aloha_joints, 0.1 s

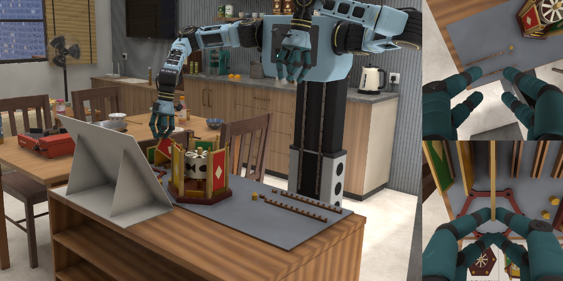R joints 71 78 -98 110 68 -57 -51, 438 -364 150, 20 0 -98, 0 100 0, 0, tips 19 -7 130, 19 9 130, -19 6 130, -19 -5 130. L joints 101 60 -79 124 99 -96 135, 409 186 423, 16 -6 -98, -35 -94 0, 24, tips 19 20 131, 19 -20 131, -19 -20 131, -19 20 131. Torso joints 878. Base. Camera 1582 962 590, -71 -66 -25, -68 73 2
[1.754, 1.043, -1.376, 2.164, 1.723, -1.684, 2.358, 0.21, 0.019, 0.020, 0.131, 0.019, -0.020, 0.131, -0.019, -0.020, 0.131, -0.019, 0.020, 0.131, 1.241, 1.358, -1.719, 1.913, 1.188, -0.993, -0.891, 0.00, 0.019, -0.007, 0.130, 0.019, 0.009, 0.130, -0.019, 0.006, 0.130, -0.019, -0.005, 0.130, 0.878, 0.000, 0.000, 0.000]

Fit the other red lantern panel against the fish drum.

[1.754, 1.042, -1.377, 2.164, 1.722, -1.683, 2.358, 0.21, 0.019, 0.019, 0.131, 0.019, -0.020, 0.131, -0.019, -0.020, 0.131, -0.019, 0.019, 0.131, 1.201, 1.489, -1.726, 2.072, 0.938, -0.826, -0.727, 0.00, 0.019, 0.005, 0.125, 0.019, -0.010, 0.121, -0.019, -0.011, 0.121, -0.019, 0.013, 0.120, 0.878, 0.000, 0.000, 0.000]
